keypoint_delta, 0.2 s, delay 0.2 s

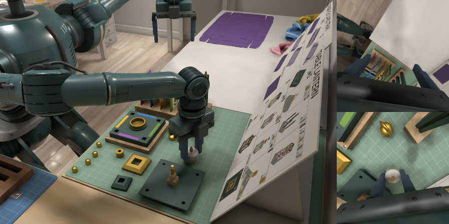R 44 537 582, 0 100 0, 82 0 58, 37. L 8 361 951, 0 100 0, 100 0 2, 110. Base. Camera 563, -2 57 82, 100 3 0

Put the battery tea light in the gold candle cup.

R499482501504500503495500496
